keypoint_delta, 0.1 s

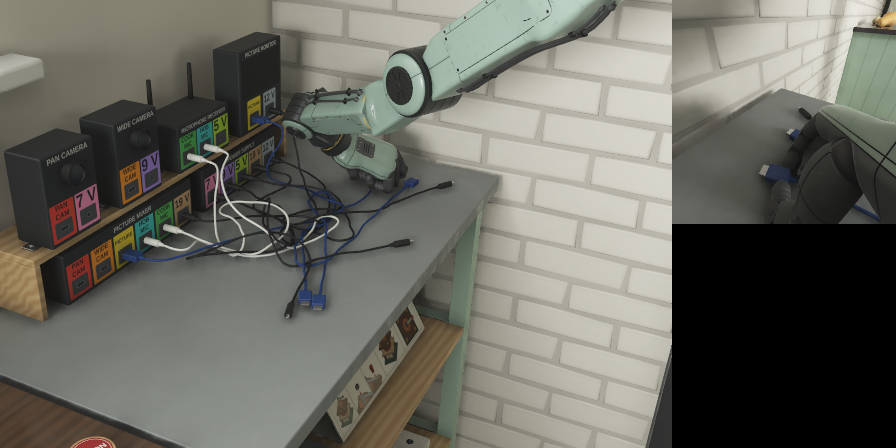R 102 708 1566, 10 84 53, 98 0 -19, 8, tips 23 36 129, 24 73 131, 8 53 89, -14 49 80. Base. Camera 707, 1 46 89, 100 -2 0

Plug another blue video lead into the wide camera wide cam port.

R501503499507500500492500503t501514493i503486492m500500497r500500497 B500500500
